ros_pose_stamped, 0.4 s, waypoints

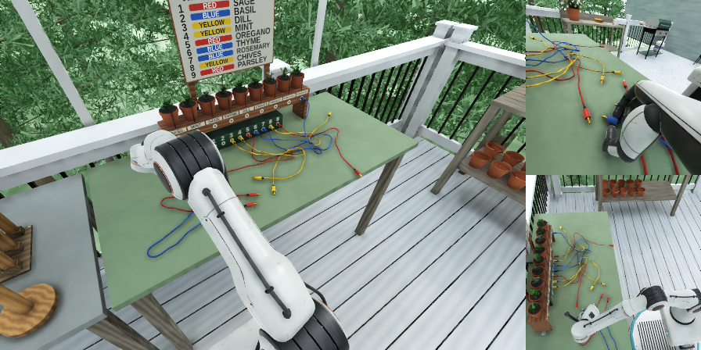R 691 -87 3, 28 -34 -90, -76 -64 0, 10, tips 25 44 154, 25 90 156, 9 61 105, -14 57 94, -30 56 85. Base. Head -33 44. Camera 12 112 721, 60 -39 -69, -54 -84 0
pose: {position: {x: 0.6911, y: -0.0875, z: 0.0031}, orientation: {x: 0.884, y: -0.410, z: 0.204, w: 0.095}}
gripper: {position: 0.0099}
thumb: {thumb_x: 0.0246, thumb_y: 0.0444, thumb_z: 0.1542}
index: {index_x: 0.0247, index_y: 0.0896, index_z: 0.1562}
middle: {middle_x: 0.0091, middle_y: 0.0615, middle_z: 0.1048}
ring: {ring_x: -0.0137, ring_y: 0.0567, ring_z: 0.0943}
little: {little_x: -0.0300, little_y: 0.0556, little_z: 0.0849}
base: {forward: 0.0000, left: 0.0000, turn_left: 0.000}
head: {pan: -0.571, tilt: 0.766}

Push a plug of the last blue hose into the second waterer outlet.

pose: {position: {x: 0.6928, y: -0.0859, z: -0.0027}, orientation: {x: 0.887, y: -0.402, z: 0.205, w: 0.093}}
thumb: {thumb_x: 0.0246, thumb_y: 0.0437, thumb_z: 0.1545}
index: {index_x: 0.0248, index_y: 0.0896, index_z: 0.1564}
middle: {middle_x: 0.0083, middle_y: 0.0614, middle_z: 0.1047}
ring: {ring_x: -0.0138, ring_y: 0.0567, ring_z: 0.0943}
little: {little_x: -0.0305, little_y: 0.0555, little_z: 0.0851}
base: {forward: 0.0001, left: 0.0000, turn_left: 0.000}
